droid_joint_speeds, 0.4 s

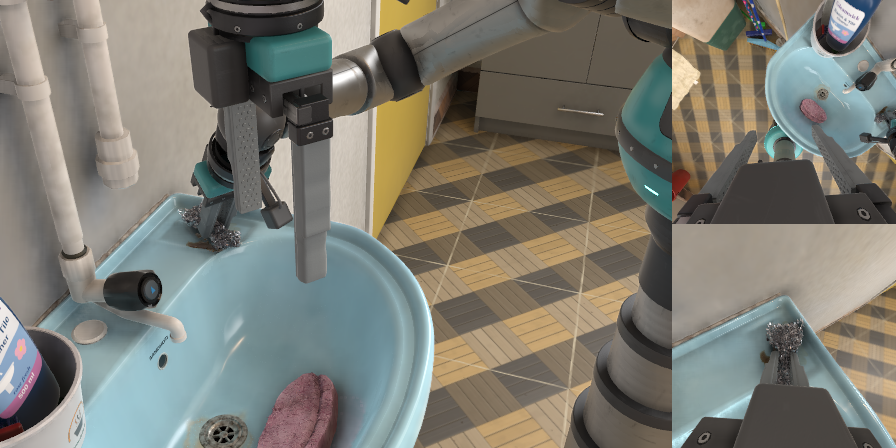R joints 20 51 -23 105 25 -108 104, 371 -418 845, 5 -51 -86, -100 -9 -1, 14. L joints 111 4 -95 61 -70 97 -123, 461 -37 1099, 0 0 -100, 0 -100 0, 80. Torso joints 241. Camera 628 317 1365, -42 -71 -56, -86 51 0

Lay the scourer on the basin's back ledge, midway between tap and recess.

[0.16, -0.08, -0.09, -0.22, -0.12, 0.06, -0.09, 0.88, 0.00, -0.01, 0.00, -0.02, 0.00, 0.00, -0.01, 0.00, 0.000]
